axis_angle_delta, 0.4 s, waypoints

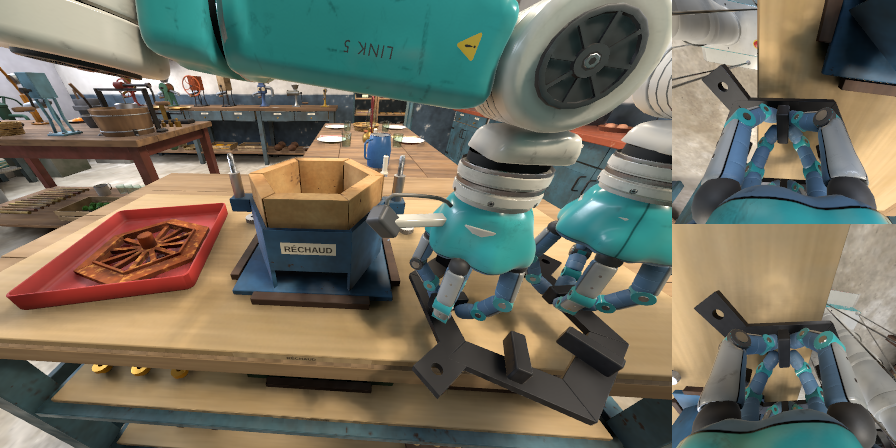R 366 -232 69, 0 0 -100, -81 59 0, 14, tips 0 -13 119, 14 0 120, 0 14 120, -15 0 120. L 345 -100 68, 0 1 -100, 58 82 0, 12, tips 0 12 121, 14 0 122, 0 -14 122, -12 0 122. Base. Head 6 32. Camera 166 9 272, 85 9 -53, 10 -100 0

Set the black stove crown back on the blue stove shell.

right position: 0.1 2.4 12.6; rotation: 0.01 0.00 -1.00 10.0; gripper: 0.0; thumb: 0.0 2.7 -2.4; index: -3.9 0.0 -4.1; middle: 0.0 -3.9 -4.1; ring: 4.0 0.0 -4.2
left position: 2.5 2.4 12.7; rotation: 0.00 -0.01 -1.00 10.0; gripper: 0.0; thumb: 0.0 -3.1 -2.7; index: -4.3 0.0 -4.9; middle: 0.1 4.3 -5.1; ring: 4.2 0.0 -5.0
base: 0.0 0.0 0.0
